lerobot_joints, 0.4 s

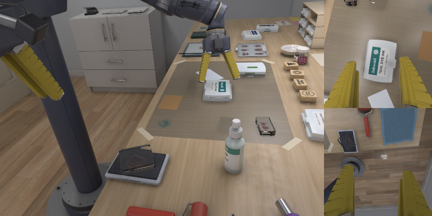R joints 80 50 -75 83 123 -119 61, 652 -405 264, 0 0 -100, 19 -98 0, 110. L joints 44 39 -51 83 89 -81 1, 672 258 45, 25 -34 -91, -79 -61 1, 101. Camera 1021 -518 447, -54 67 -51, 81 58 -10
{"right_j1.pos": 79.8, "right_j2.pos": 50.2, "right_j3.pos": -75.0, "right_j4.pos": 83.4, "right_j5.pos": 122.9, "right_j6.pos": -118.7, "right_j7.pos": 61.1, "right_grip.pos": 100, "left_j1.pos": 44.3, "left_j2.pos": 39.0, "left_j3.pos": -51.1, "left_j4.pos": 83.3, "left_j5.pos": 88.6, "left_j6.pos": -80.8, "left_j7.pos": 1.0, "left_grip.pos": 91}

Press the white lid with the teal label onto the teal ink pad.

{"right_j1.pos": 79.9, "right_j2.pos": 50.2, "right_j3.pos": -75.0, "right_j4.pos": 83.4, "right_j5.pos": 122.9, "right_j6.pos": -118.7, "right_j7.pos": 61.1, "right_grip.pos": 100, "left_j1.pos": 45.6, "left_j2.pos": 36.3, "left_j3.pos": -52.0, "left_j4.pos": 82.0, "left_j5.pos": 87.4, "left_j6.pos": -81.3, "left_j7.pos": 2.6, "left_grip.pos": 91}
